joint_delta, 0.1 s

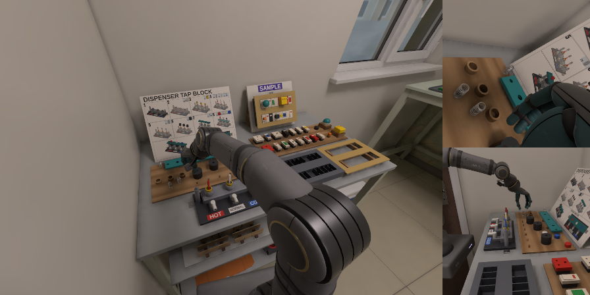R joints -7 2 9 105 16 38 -26, 480 167 90, 1 0 -100, 84 54 1, 26, tips 13 20 104, 18 59 105, 4 59 105. Torso joints 414. Camera 24 142 539, 77 -15 -62, -20 -98 0

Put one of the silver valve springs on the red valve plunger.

R468581526441484482503501t500500500i500500500m500500500
